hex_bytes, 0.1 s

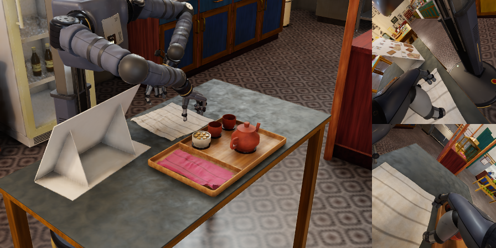R 31 842 1694, 0 100 0, 72 0 69, 70, tips 15 4 124, 24 89 125, 7 89 125, -10 40 66, -21 39 59. L -126 840 1846, 1 100 0, 72 0 69, 71, tips 15 -4 125, 24 -89 125, 6 -89 125, -10 -40 66, -22 -39 59. Base. Camera 1710, 0 46 89, 100 0 0

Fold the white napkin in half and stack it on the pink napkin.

8008067FF80080080045980080080080080080080080080080080080080080080080080080080080080044B800800800800800800800800800800800800800800800800800800
